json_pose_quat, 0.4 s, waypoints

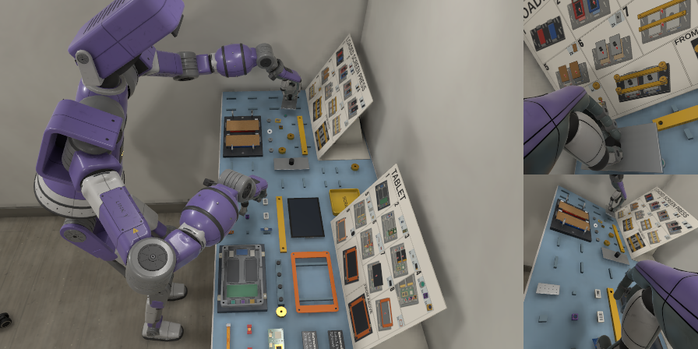R 417 -110 122, -1 1 -100, 49 87 0, 36, tips 15 11 112, 15 82 114, 6 43 74, -10 40 66. L 577 478 65, 0 1 -100, -96 -29 0, 10, tips 15 -33 124, 23 -56 125, 6 -59 125, -10 -41 59. Base. Camera 428 -907 1112, 2 68 -74, 100 -2 0
{"right": {"position": [0.417, -0.110, 0.122], "rotation": [0.003, -0.255, -0.967, -0.002], "gripper": 0.036, "thumb": [0.015, 0.011, 0.112], "index": [0.015, 0.082, 0.114], "middle": [0.006, 0.043, 0.074], "ring": [-0.010, 0.040, 0.066]}, "left": {"position": [0.577, 0.478, 0.065], "rotation": [0.004, -0.803, 0.596, 0.003], "gripper": 0.010, "thumb": [0.015, -0.033, 0.124], "index": [0.023, -0.056, 0.125], "middle": [0.006, -0.059, 0.125], "ring": [-0.010, -0.041, 0.059]}, "base": [0.000, 0.000, 0.000]}

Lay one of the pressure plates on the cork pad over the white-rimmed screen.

{"right": {"index": [0.015, 0.082, 0.113], "ring": [-0.010, 0.040, 0.065]}, "left": {"position": [0.521, 0.397, 0.066], "rotation": [0.001, -0.625, 0.781, 0.001], "gripper": 0.000, "thumb": [0.015, -0.046, 0.120], "index": [0.022, -0.051, 0.123], "middle": [0.006, -0.052, 0.121], "ring": [-0.010, -0.042, 0.056]}}
